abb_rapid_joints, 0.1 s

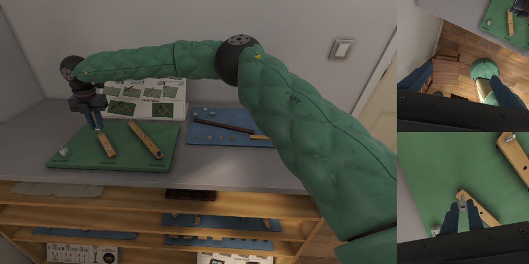R joints 104 -5 -102 71 -73 82 75, 780 309 84, -1 0 -100, -3 -100 0, 18. L joints 169 67 -134 101 122 -116 30, 548 542 485, 0 0 -100, 0 -100 0, 110. Torso joints 538. Base. Head -6 34. Camera 149 -3 465, 82 -10 -57, -11 -99 1
T_ROB_R: MoveAbsJ [103.5,-4.8,-102.0,70.9,-72.9,82.1,74.7], vmax, fine, tool0;
T_ROB_R: g_MoveTo 17.7;
T_ROB_L: MoveAbsJ [169.0,67.0,-133.6,101.2,121.6,-115.8,30.3], vmax, fine, tool0;
T_ROB_L: g_MoveTo 110.0;
Set_torso [538.2];
Set_base [0.0,0.0,0.0];
Set_head [-6.4,34.1];

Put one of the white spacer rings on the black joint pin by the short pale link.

T_ROB_R: MoveAbsJ [103.3,-5.0,-102.3,70.5,-73.4,81.8,74.6], vmax, fine, tool0;
T_ROB_R: g_MoveTo 0.0;
Set_base [0.0,0.1,0.0];
